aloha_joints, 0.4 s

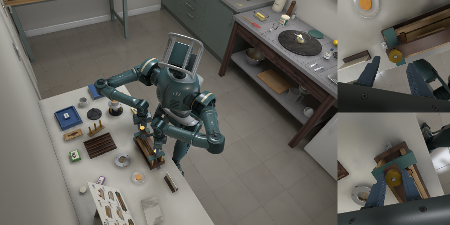R joints 83 26 -87 129 -95 94 47, 288 -50 147, 0 0 -100, -82 57 0, 30. L joints 113 42 -110 125 -79 77 -154, 353 139 185, 0 0 -100, -80 -60 0, 51. Torso joints 416. Base. Camera 981 613 1449, -53 -37 -76, -64 76 9
[1.964, 0.733, -1.923, 2.182, -1.376, 1.342, -2.692, 0.46, 1.441, 0.453, -1.512, 2.255, -1.661, 1.644, 0.826, 0.27, 0.416, 0.000, 0.000, 0.000]

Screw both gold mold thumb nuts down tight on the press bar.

[2.062, 0.940, -1.941, 2.178, -1.316, 1.433, -2.637, 0.62, 1.433, 0.455, -1.503, 2.257, -1.665, 1.653, 1.627, 0.16, 0.415, 0.000, 0.000, 0.000]
